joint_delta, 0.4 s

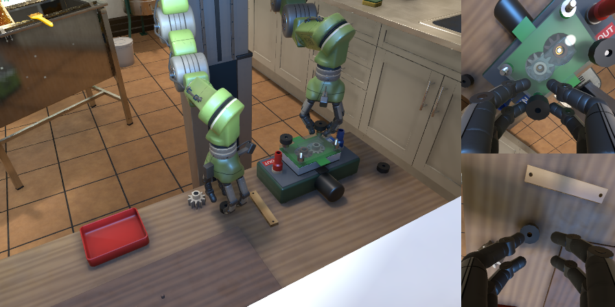R joints 9 -5 52 58 130 134 109, 515 -266 918, 0 -1 -100, 97 23 0, 33, tips 18 -25 147, 18 25 147, -18 25 147, -18 -25 147. L joints -21 -20 88 40 53 -139 121, 465 47 1000, 0 0 -100, -69 -72 0, 20, tips 18 18 147, 18 -17 146, -18 -23 148, -18 23 148. Torso joints 791. Base. Camera 1087 -517 1548, -71 34 -61, 45 89 -3

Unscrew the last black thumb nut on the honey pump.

R500500500500500500500501t501499500i500500500m500500500r500500499 L507492537460481526651503t500501500i500498501m500508498r500493499 B500500500
